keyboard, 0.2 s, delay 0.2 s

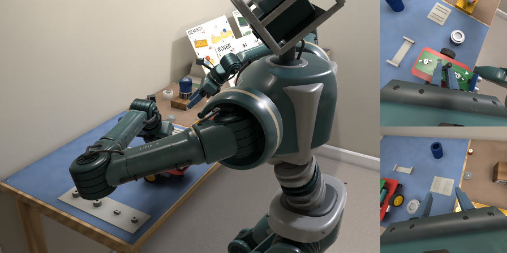R 2 608 1357, -67 74 8, 11 -1 99, 56. L -97 630 1087, 15 81 56, 96 1 -27, 10. Base. Camera 745, 0 47 88, 100 0 0

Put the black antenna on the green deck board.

L> f3 s1 x10
